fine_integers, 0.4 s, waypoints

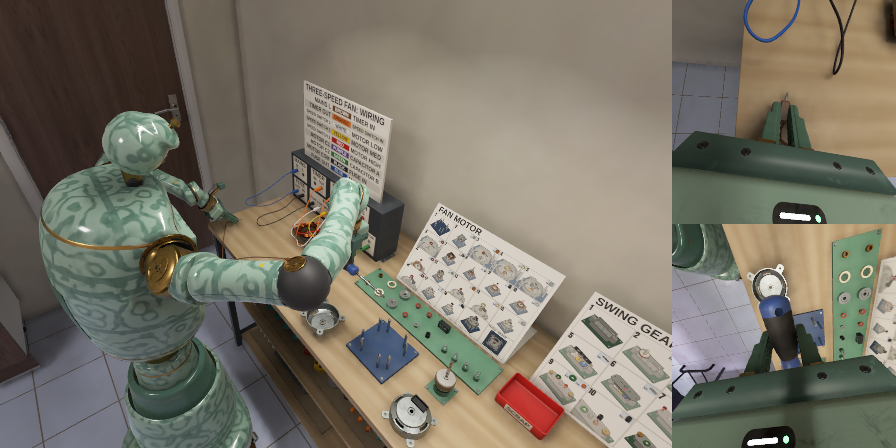R 449 -339 261, -1 1 -100, 100 0 -1, 33. L 427 322 19, 64 -12 -76, -17 -99 1, 11. Base. Camera -36 -871 932, 52 61 -60, 78 -62 4
44851,-33947,26072,-22175,-22138,12,3312,42733,32153,1918,28769,-2395,10590,1076,0,0,0

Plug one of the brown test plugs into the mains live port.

44855,-33950,26143,-22179,-22142,21,111,45154,31591,9524,28916,-1841,10639,0,5,9,2
